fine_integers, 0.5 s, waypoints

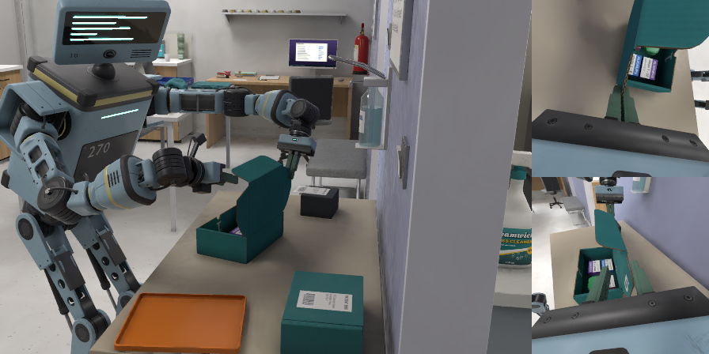R 640 -168 252, 19 91 -36, 96 -10 25, 36. L 667 168 186, 0 -52 -85, -100 -1 1, 2. Base. Camera 1361 -1399 672, -43 86 -28, 90 45 1
64047,-16849,25163,-15001,-16086,-12854,3573,66655,16838,18629,19220,-18937,5285,202,0,0,0

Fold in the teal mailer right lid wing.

65338,-17931,25119,-15181,-20300,-12693,3572,66648,16826,18632,19219,-18932,5266,0,-10,-1,0
